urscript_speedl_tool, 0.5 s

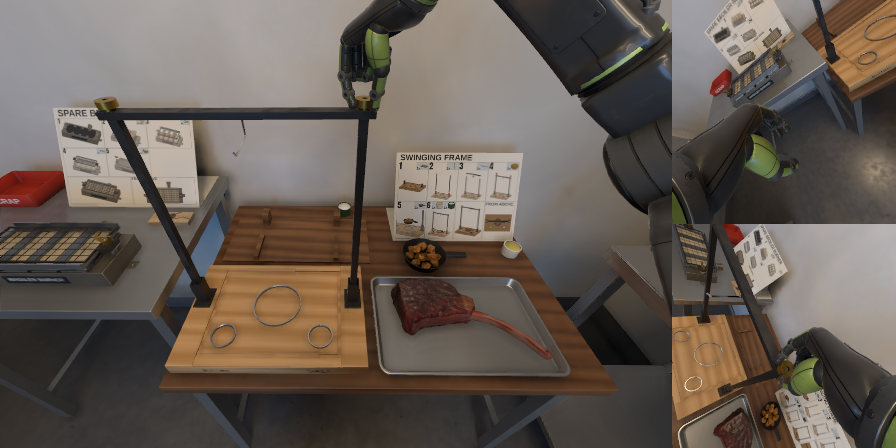R 42 137 448, 1 100 1, -64 0 77, 4, tips 6 33 125, 24 60 125, 7 44 70, -10 41 62, -22 41 56. L -577 412 74, 2 100 -1, 9 -2 -100, 42, tips 15 -18 124, 24 -75 125, 7 -76 125, -10 -40 66, -22 -39 60. Base. Head 0 41. Camera 1436, 0 65 76, 100 0 0

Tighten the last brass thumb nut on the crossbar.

speedl(in_tool([0.001, 0.001, 0.000, 0.00, 0.00, 0.00]), a=5) # right
rq_move(255) # right
set_thumb([0.008, -0.013, 0.000]) # right
set_index([-0.011, 0.013, 0.003]) # right
set_middle([0.000, 0.000, 0.000]) # right
set_ring([0.000, 0.000, 0.000]) # right
set_little([0.000, 0.000, 0.000]) # right
speedl(in_tool([0.000, 0.000, 0.000, 0.00, 0.00, 0.00]), a=5) # left
rq_move(142) # left
set_thumb([0.000, 0.000, 0.000]) # left
set_index([0.000, 0.000, 0.000]) # left
set_middle([0.000, 0.000, 0.000]) # left
set_ring([0.000, 0.000, 0.000]) # left
set_little([0.000, 0.000, 0.000]) # left
set_base([0.000, 0.000, 0.000])
set_head([0.00, 0.00])
